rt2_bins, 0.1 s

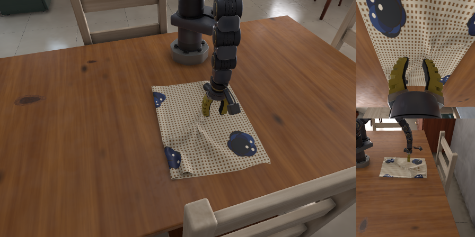R 340 268 85, -3 -2 -100, 64 -77 0, 32. Camera 816 422 576, -59 -34 -74, -51 86 0

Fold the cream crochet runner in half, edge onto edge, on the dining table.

0 110 125 128 126 129 130 168
